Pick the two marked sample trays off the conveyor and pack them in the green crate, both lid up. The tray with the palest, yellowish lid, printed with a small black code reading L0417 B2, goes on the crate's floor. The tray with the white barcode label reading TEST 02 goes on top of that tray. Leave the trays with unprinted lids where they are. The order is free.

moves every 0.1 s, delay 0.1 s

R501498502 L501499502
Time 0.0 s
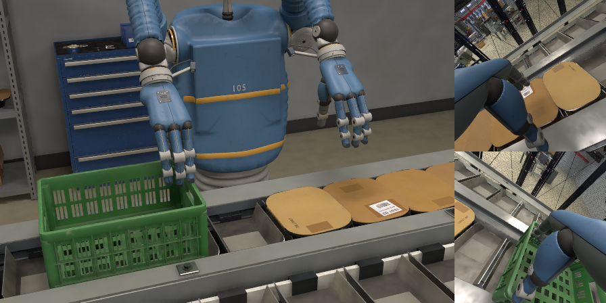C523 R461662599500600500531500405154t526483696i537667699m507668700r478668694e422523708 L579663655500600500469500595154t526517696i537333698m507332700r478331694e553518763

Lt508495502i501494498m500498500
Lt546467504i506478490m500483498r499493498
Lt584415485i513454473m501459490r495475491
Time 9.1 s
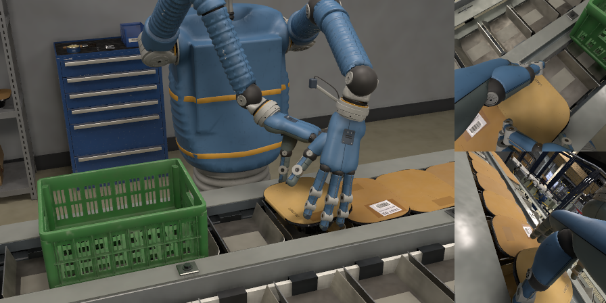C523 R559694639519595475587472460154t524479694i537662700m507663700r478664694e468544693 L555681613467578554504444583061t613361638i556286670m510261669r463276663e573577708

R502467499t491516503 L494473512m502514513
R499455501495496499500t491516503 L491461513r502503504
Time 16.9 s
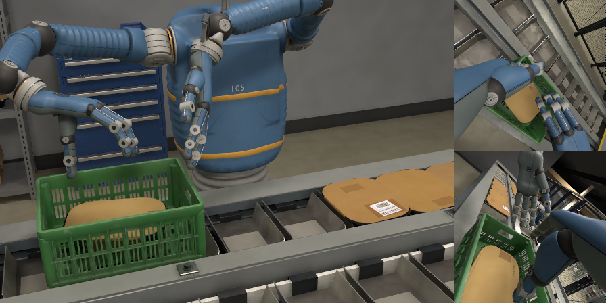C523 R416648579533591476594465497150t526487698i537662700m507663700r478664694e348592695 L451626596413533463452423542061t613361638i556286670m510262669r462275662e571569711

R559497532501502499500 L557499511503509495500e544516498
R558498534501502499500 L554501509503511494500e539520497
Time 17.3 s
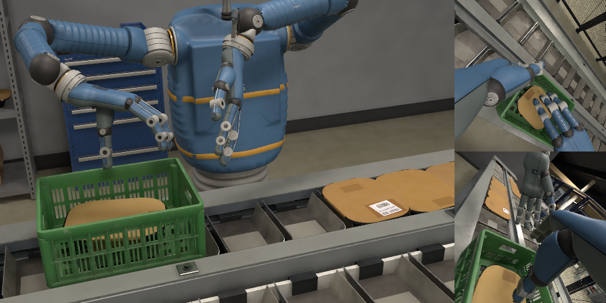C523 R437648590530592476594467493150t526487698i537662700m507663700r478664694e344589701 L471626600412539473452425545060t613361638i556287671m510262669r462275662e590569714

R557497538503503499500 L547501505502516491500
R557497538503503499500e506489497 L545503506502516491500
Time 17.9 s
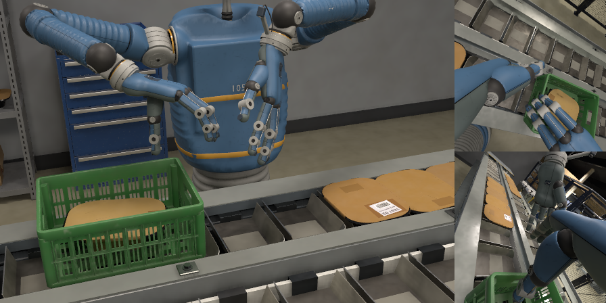C523 R467649609526594480594470483150t526487698i537662700m507663700r478664694e346580703 L496629605416554499454431556060t613361638i556287671m510262669r462275662e604576715

R559499534503503500500 L541505510500515492500e505512497
R560502533502503500500 L541506510499515492500e506513497
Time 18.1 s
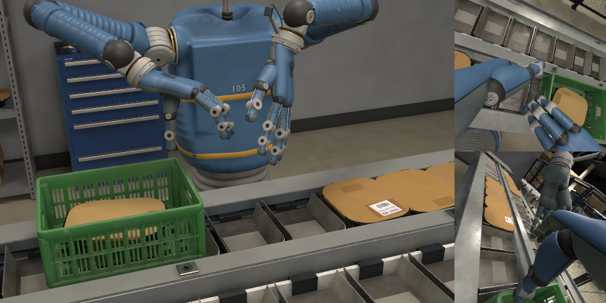C523 R477649615525595481594471480150t526487698i537662700m507663700r478663694e350573702 L503630607419558507457432559060t613361638i556287671m510262669r462275662e607578715

R560505532502504501500 L541508510499515493500
R560508531502503501500 L541511510499515493500
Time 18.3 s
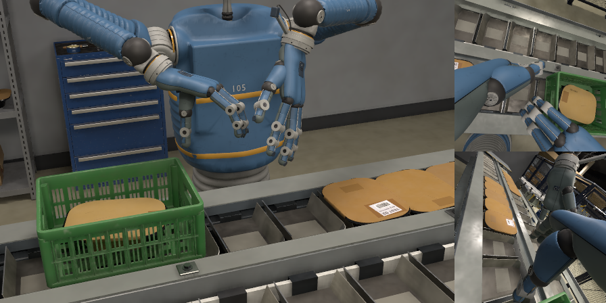C523 R488650621524595482593472477150t526487698i537662700m507663700r478664694e357564701 L511632609423562514459435564060t613361638i556287671m510262669r462275662e609580716

R561510529503503501500 L541514510499515494500
R561513527503503500500 L540517509499514494500
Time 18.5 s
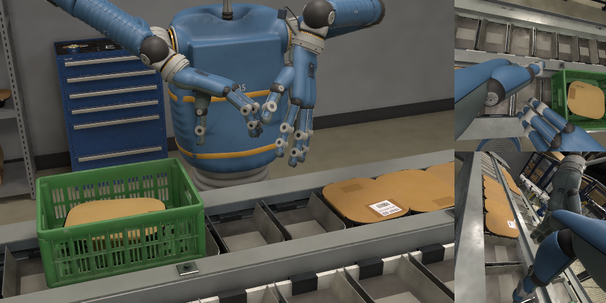C523 R498652626522596483593474474150t526487698i537663700m507663700r478664694e367555699 L518634611427565521463437568060t613361638i556287671m510262669r462275662e612581716

R560516524503503500500 L540518508499514494500e505516497
R560519523502503500500 L539520509499514494500e505519496
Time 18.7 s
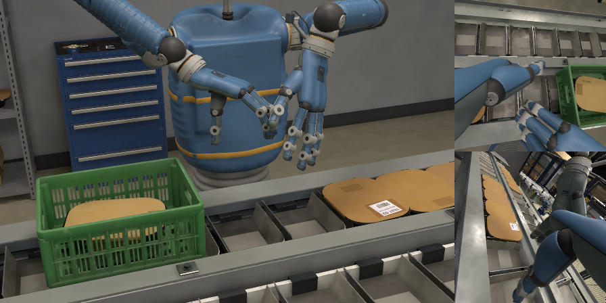C523 R509655630521597485592476471150t526487698i537662700m507663700r478664694e379547697 L526638613431568527467438572060t613361638i556287671m510262669r462275662e615583717

R560520522502503500500 L539522508499514494500e506520498
R560521521502503501500 L539523508499513495500e506518498
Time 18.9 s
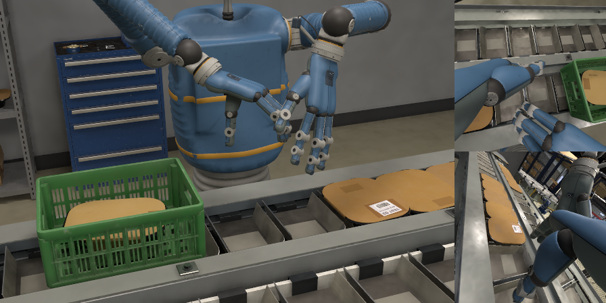C523 R519658634519597486592477468150t526487698i537662700m507663700r478664694e392541695 L533642614437570532472440575060t613361638i556287671m510262669r462275662e617585717

R560521520502503501500 L540523508498513495500e506517497
R561522519502503501500 L540523509498513495500e506518497
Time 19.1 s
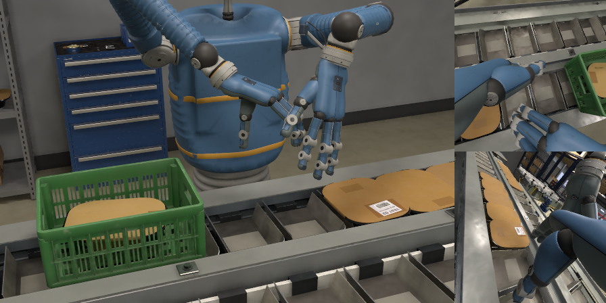C523 R530663638518598488592479466150t526487698i537662700m507663700r478664694e406537693 L541647616441572537477441578060t613361638i556287671m510262669r462275662e620588718

R561522519502503500500 L540522509498513496500
R561521518501503500500 L539521509499513496500
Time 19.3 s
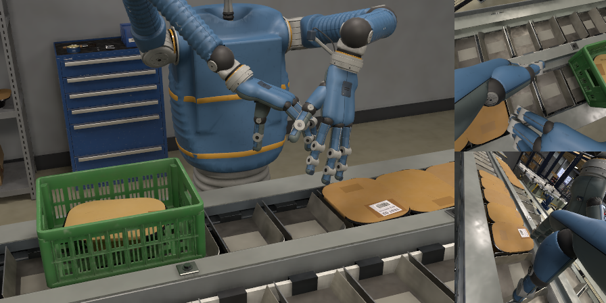C523 R540667641516598489591481463150t526487698i537662700m507663700r478664694e421535693 L548651617447574541482443580060t613361638i556287671m510262669r462275662e622591718

R560521516501503500500 L541522509499513496500
R561521516501503500500 L540521509499512496500
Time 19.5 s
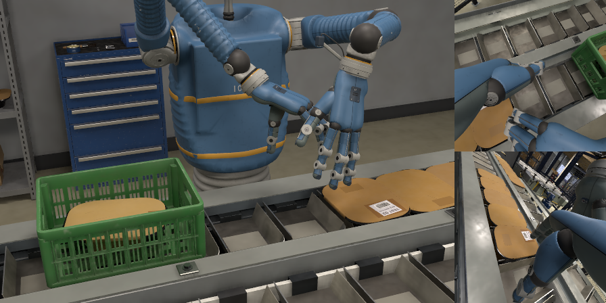C523 R551671644515598490590482461150t526487698i537662700m507663700r478664694e436535693 L556656619452575545488444582060t613361638i556287671m510262669r462275662e625593719

R560522515501503500500 L541521509499511496500e505518499
R560522514501503500500 L543522510499510497500
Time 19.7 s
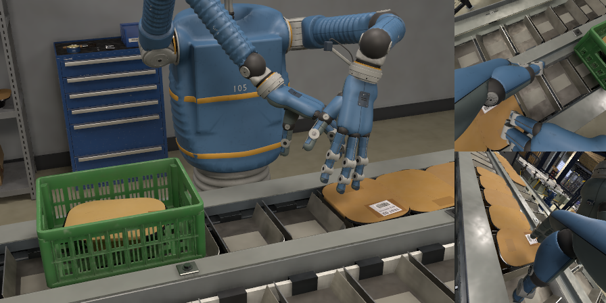C523 R562676647514599492590484459150t526487698i537662700m507663700r478664694e450536695 L564660621457577548493445583060t613361638i556287671m510262669r462275662e627595720

R559522514 L544522510500509497500
R559523513500502499500 L546522509500508498500
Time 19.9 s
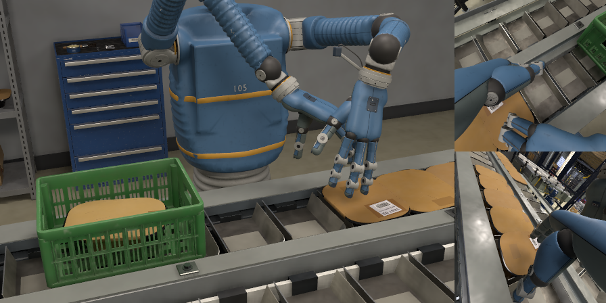C523 R573680649512599493589486457150t526487698i537662700m507663700r478663694e463538697 L572664623461578550498445584060t613361638i556287671m510262669r462275662e630598721

R558523513 L546522509500507498500e506519501
R555522511499502498500 L546523510500505498500e508520502
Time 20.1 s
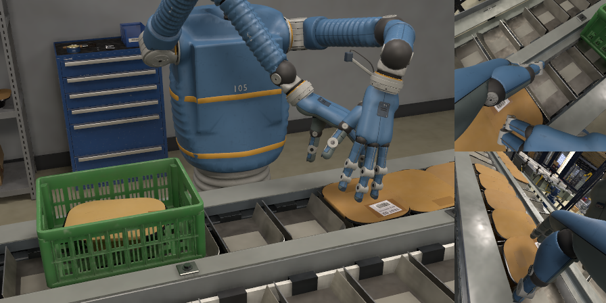C523 R584685652511599494589487456150t526487698i537662700m507663700r478664694e474542699 L581669625464578552502445584060t613361638i556287671m510262669r462275662e633600723

R550520511499501498500 L543520509500503498500e507517503
R541516509 L536517508e504513501
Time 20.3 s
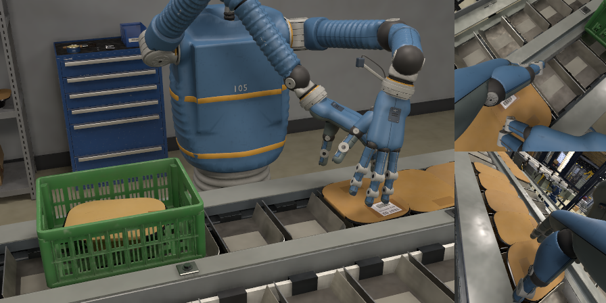C523 R591688653511599494588488455150t526487698i537662700m507663700r478664694e485547702 L588672626466578553504445584060t613361638i556287671m510262669r462275662e636603725

R528511507 L525510506500501499500e500512498
R516505504 L515506504e497510497
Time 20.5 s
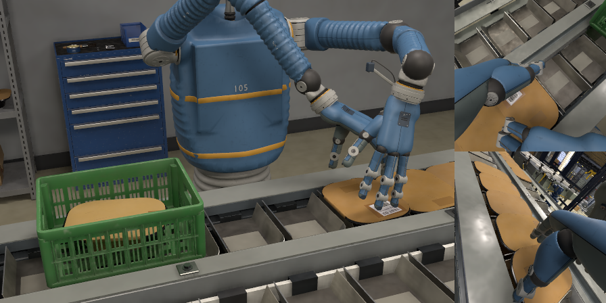C523 R600692655510599495588488455150t526487698i537662700m507663700r478663694e492551704 L596676627467578553505445583060t613361638i556287671m510262669r462275662e638605726

R507501502
hold
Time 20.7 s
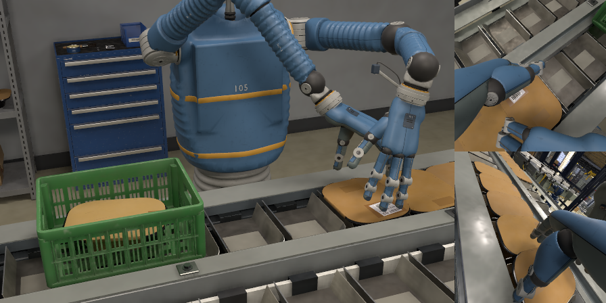C523 R604694656511599494588488455150t526487698i537662700m507663700r478664694e496553705 L599677628467578553505445583060t613361638i556287671m510262669r462275662e640606727

hold
hold
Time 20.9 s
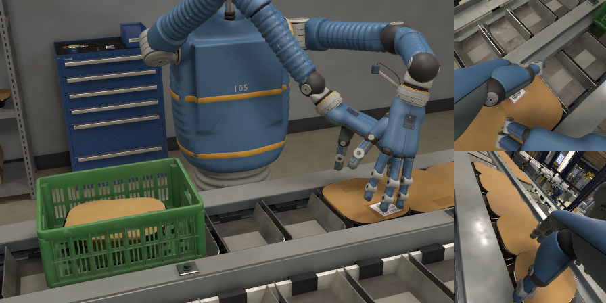C523 R605694656512599494588486455150t526487698i537662700m507663700r478664694e496554705 L600678628467578553505445583060t613361638i556287671m510262669r462275662e639606727

hold
L499499502
hold
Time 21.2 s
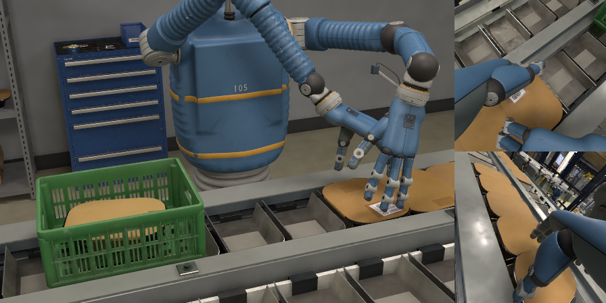C523 R605694656513599493588486455150t526487698i537662700m507663700r478664694e496554705 L600678628468578553505445583060t613361638i556287671m510262669r462275662e639606727

R497498501
hold
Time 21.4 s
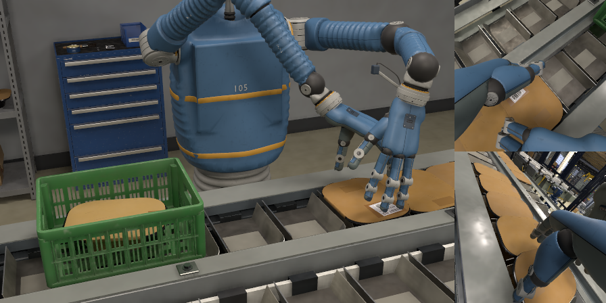C523 R605694656513599493588486455150t526487698i537662700m507663700r478664694e496554705 L600678628468578553505445583060t613361638i556287671m510262669r462275662e640606727

hold
hold
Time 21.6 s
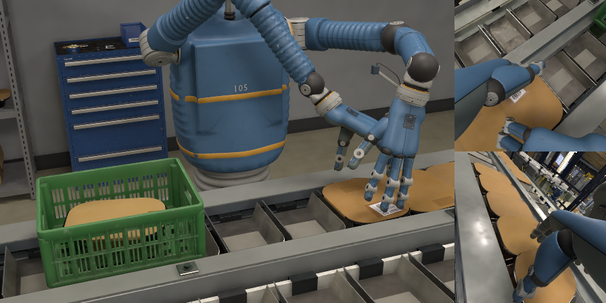C523 R604694656513599493588486455150t526487698i537662700m507663700r478664694e496554705 L600678628468578553505445583060t613361638i556287671m510262669r462275662e640606727

hold
R499500500 L498503500
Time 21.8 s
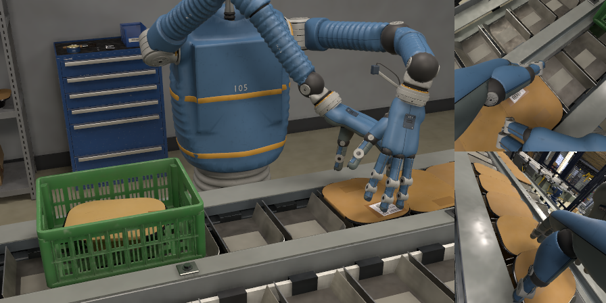C523 R604694656513599493588486455150t526487698i537662700m507663700r478664694e496554705 L600678628468578553505445583060t613361638i556287671m510262669r462275662e639606727

R499503499 L498508499
R499508498 L498516498
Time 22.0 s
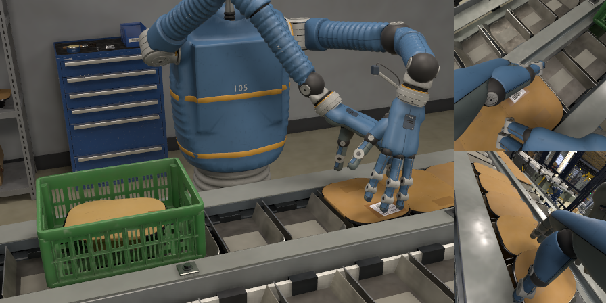C523 R604694655513599493588486455150t526487698i537662700m507663700r478664694e496554705 L600679628468578553505445583060t613361638i556287671m510262669r462275662e639606727

R499512498 L499519497
R499514498 L500517496
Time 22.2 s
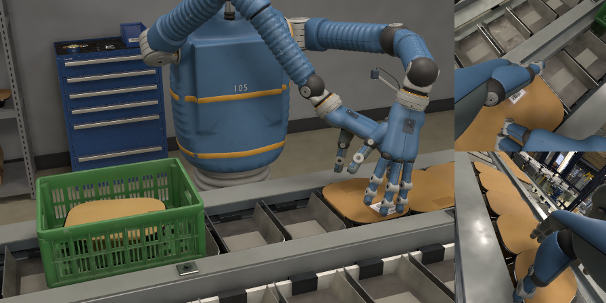C523 R604696655512599493588486455150t526487698i537662700m507663700r478664694e496555704 L600682627468578554505445583060t613361638i556287671m510262669r462275662e639607727

R499513499 L501513495
R499511500 L500511496
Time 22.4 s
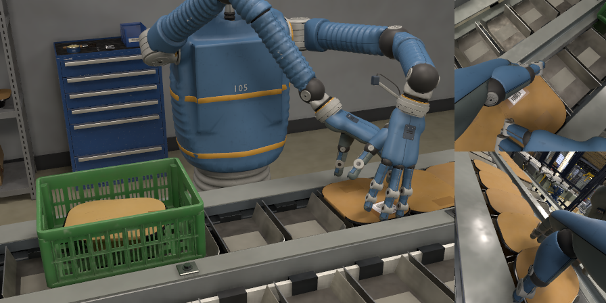C523 R605699654512599494588486455150t526487698i537662700m507663700r478663694e497557703 L600685626468578554505444583060t613361638i556287671m510262669r462275662e638609725

R499509500 L499510498
R499508500 L498509500
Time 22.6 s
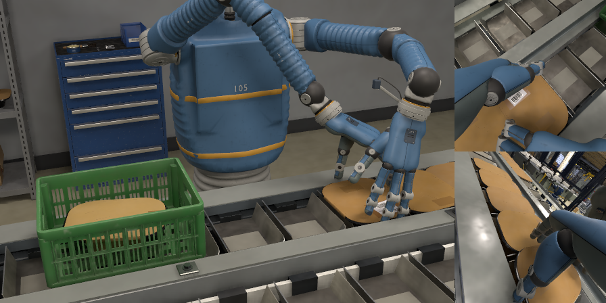C523 R605702654512599494588486455150t526487698i537662700m507663700r478664694e498559702 L600688625468578554505444583060t613361638i556287671m510262669r462275662e637610724

R499505499 L498507502
R499502499 L498504503
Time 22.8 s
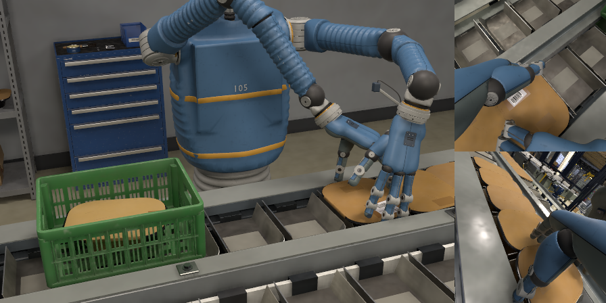C523 R605703654512599494588486455150t526487698i537662700m507663700r478663694e498560701 L600689625468578554505445583060t613361638i556287671m510262669r462275662e636611724

R499502498 L498501505m499499499
R500502496 L498499505501500500500m499499500
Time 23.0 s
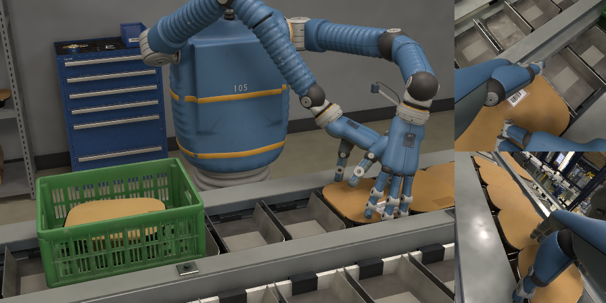C523 R605703654512599494588486455151t527486697i537662700m507663700r478664694e499561701 L600690625468578553505445583060t613361638i556287671m511262669r462275662e637611725

R500501495499499499500 L498498506
R499501495499498499500t498503501 L497498506502500500500
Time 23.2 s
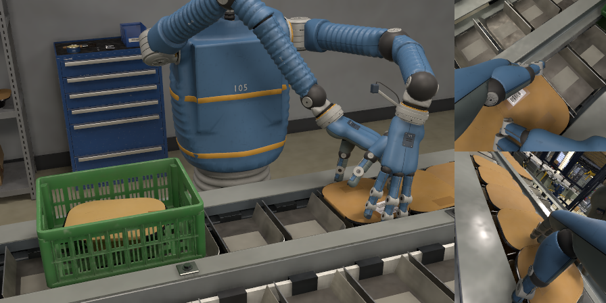C523 R605704653511599494588487455152t528485697i537662700m507663700r478664694e499561701 L600691626468578554505445583061t613361638i556287671m510260668r462275662e637611725

R499500496498497498500 L497499506503500501500
R499500496498497498500 L496499506504500501500
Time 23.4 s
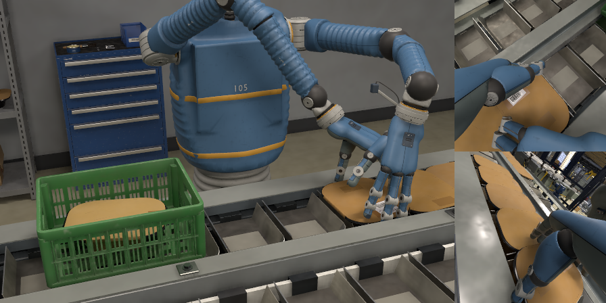C523 R605704652511599495589488455153t529484697i537662700m507663700r478664694e499562700 L600691627468578554505445583062t613361638i556287671m510259667r462274661e638611725

R499500496498497498500t495506501 L496500507504501501500m500503503
R499501496498497498500t493507502 L496501507504501501500m500504504r500502503
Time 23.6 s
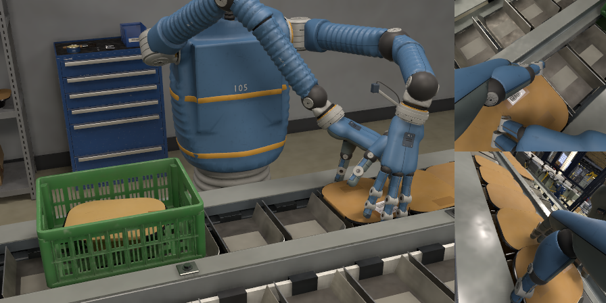C523 R606704652511599494589487456154t531483697i537662700m507663700r478664694e498562699 L600690627467577554505444583062t613361638i556287671m509258666r462273660e638611725

R499500496497497498500t492508502 L496501508504501501500m500505506r500503504
R498494498494497497500t490509502 L497498507m501506507r501505505
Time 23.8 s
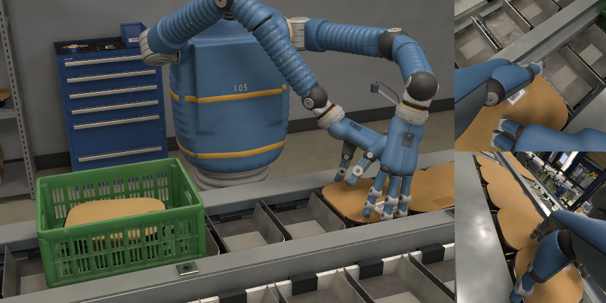C523 R606704652511599494589488457154t532482696i537662700m507663700r478664694e498563698 L600690627467577555505444582063t613361638i556287671m509257665r462272658e638611725

R498488500490497495500t489511502 L497495507m501508508r501505505e487510490
R498480502487497494500t488512502e502492509 L497488506m501507508r501506506
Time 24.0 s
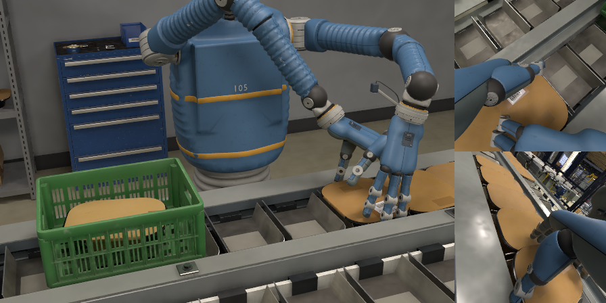C523 R605703652512599492589486458154t532482696i537662700m507663700r478663694e498562699 L600690628468577555505444582063t613361638i556287671m509257665r462272659e638611726

R498474502486498494500t487514503e501490510 L496482506m502509509r501506506
R499470501487498496500t487515503e497490506 L495478506m502510510r501507507
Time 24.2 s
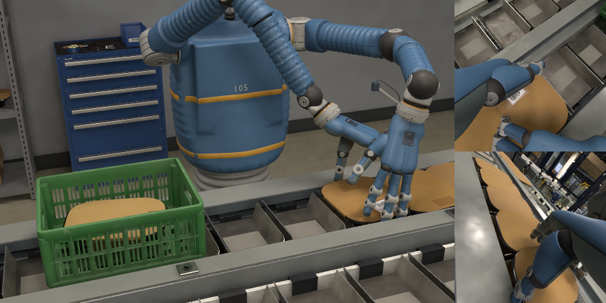C523 R605701652516597484589479459154t531481696i537662700m507663700r478664694e499559703 L600688627467577555505443582063t613361638i556287671m508256665r461272659e638612725

R499471500489497497500t486516503e494493500 L495478507m502508508r502507507
R500479498t485517503e494499494 L496484507m503511510r502507507
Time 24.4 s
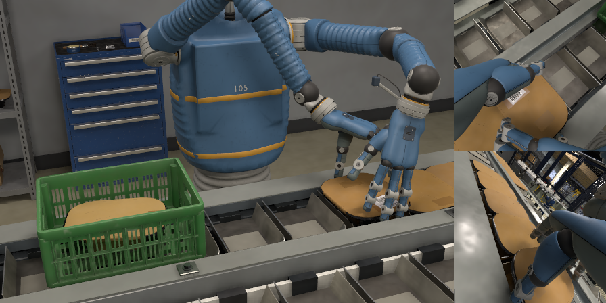C523 R605696653518596477588474460154t531481696i537662700m507663700r478664694e499556707 L600684627467577555505443582062t613361638i556287671m508258666r461273660e638610725

R501487496t485518503e494504489 Lm503511511
Rt485519503e495508486 Lm503512512r502507508
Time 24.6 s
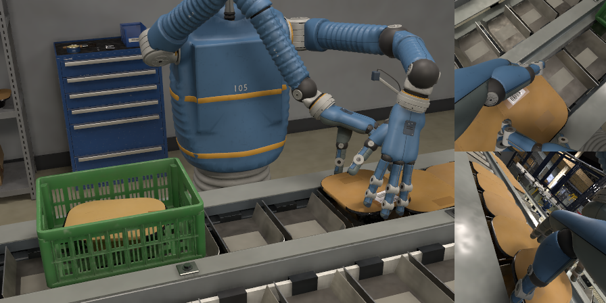C523 R604693653519595474587471461154t529482696i537662700m507663700r478664694e499553709 L600681627467577555505444582062t613361638i556287671m509258666r462274660e638608725

Rt485520503 Lm503512512r502507508
Rt485520503 Lm503513512r502508508
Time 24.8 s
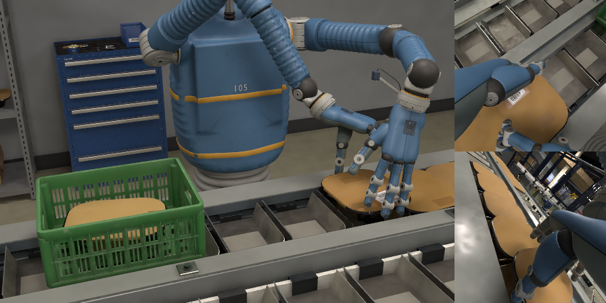C523 R605693653519595475588472460153t528484697i537662700m507663700r478664694e499553709 L600681627467577554505444583062t613361638i556287671m509258666r462273660e638608726

Lm503513513
R501491494t485520503 L495498509m503514513r502508508
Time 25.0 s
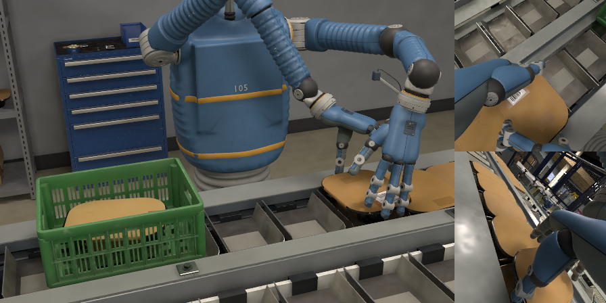C523 R605694653519595475588473460153t528484697i537662700m507663700r478664694e499553709 L600681627467577554505444583062t613361638i556287671m510259667r462274661e638608726

R501486494t484520503e491506484 L495493509r502508508
R501478495496496499500t484520503e486501484 L495486510
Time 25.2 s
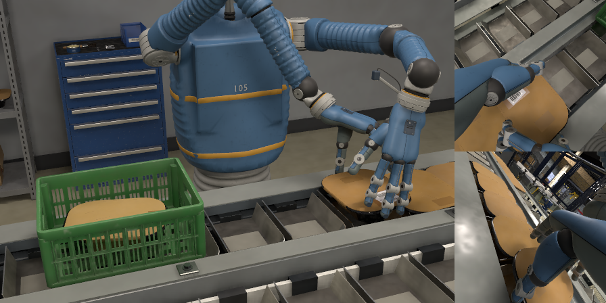C523 R605693654519595475588473460152t529485697i537662700m507663700r478663694e499553710 L600681627467578554505444583062t613361638i556287671m510259668r462274661e638608726

R499466496t483521503e479493485 L494474511m502514513
R496455498495496498500e473485487 L490462512
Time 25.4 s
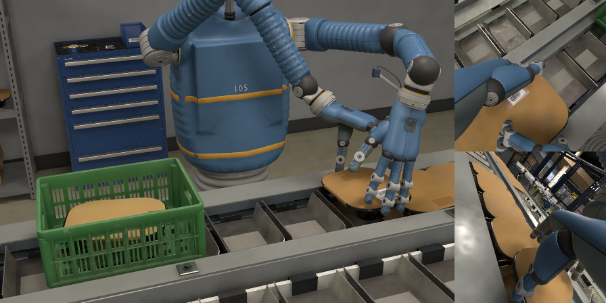C523 R605691654519595475587472460152t529485697i537662700m507663700r478663694e498552710 L600679627467578554504444583061t613361638i556287671m510260668r462275662e638607726

R489444497495496498500e467477492 L483451512
R480439496495496498500e461473494 L474447510505501501500
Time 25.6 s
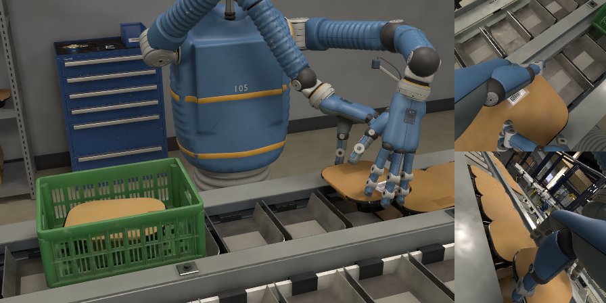C523 R603683655519594473587471460151t528486697i537662700m507663700r478663694e495547711 L599671628467578554504444583061t613361638i556287671m510260668r462275662e638604727

R468442491496495499500t483520503 L462450507505501501500m502515514r502508508
R458450488 L453458503505500502500
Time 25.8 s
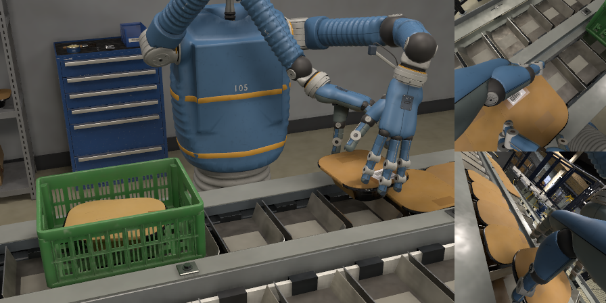C523 R599673655520594471587469461151t528486697i537662700m507663700r478664694e489541713 L595662628467578553504445583061t613361638i556287671m510260668r462275662e638599727

R449460483497495499500 L446467500505499502500r501509508
R444468481498495499500t483521503 L445475498506497503500
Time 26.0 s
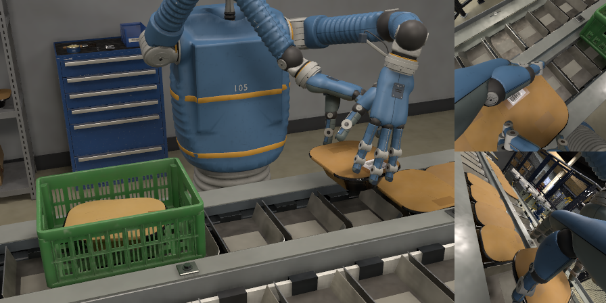C523 R591666654521593471587469462151t527486697i537663700m507663700r478664694e480534714 L587654627466578552503445584061t613361638i556287671m510260668r462275662e634595726

R442474480497494499500t483521502 L444479499506495504500m502516514e465497477
R442476480497493499500 L445482499506493504500e467501479
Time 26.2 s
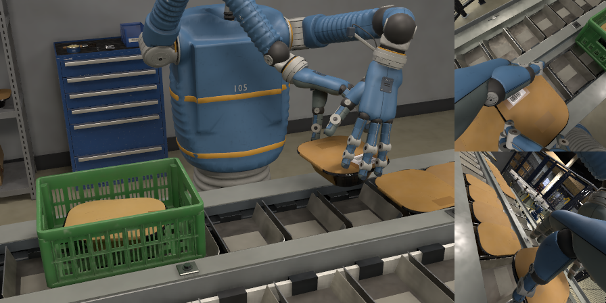C523 R581661651522593470587468462151t527486697i537663700m507663700r478664694e470530711 L578650624465578552501445584061t613361638i556287671m510260668r462276662e630591723

R442477480497493498500 L446482500506491504500e469501481
R441477480497493498500t485523502 L447482500507490505500m503516515r502507507e467500481
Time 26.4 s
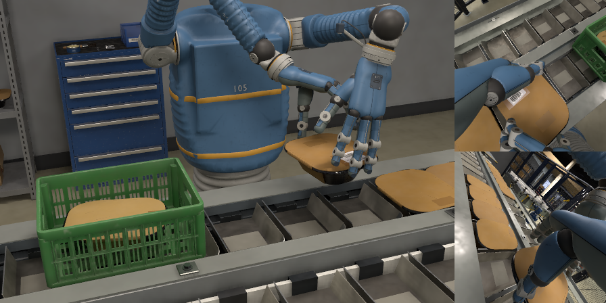C523 R570658649523593470587467464152t525485697i537663700m507663700r478663694e457528708 L570647622461578550496445583061t613361638i556287671m509261668r462276662e627590721

R440478479497493498500t486524503 L448482500507488505500e468499481
R441479478497493499500 L448482499508488506500
